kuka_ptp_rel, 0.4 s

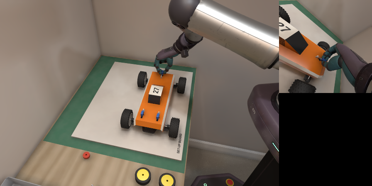R joints 38 77 -51 89 115 67 -121, 330 -481 115, 4 0 -100, 95 -31 4, 5, tips 15 38 124, 23 58 125, 6 58 125, -10 43 56, -22 41 51. Torso joints 856. Base. Camera 497 334 759, -4 -72 -69, -100 8 -2

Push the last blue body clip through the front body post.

PTP_REL {A1 -0.13, A2 -0.14, A3 0.03, A4 0.27, A5 0.01, A6 -0.02, A7 -0.11}
GRIP(0.0)
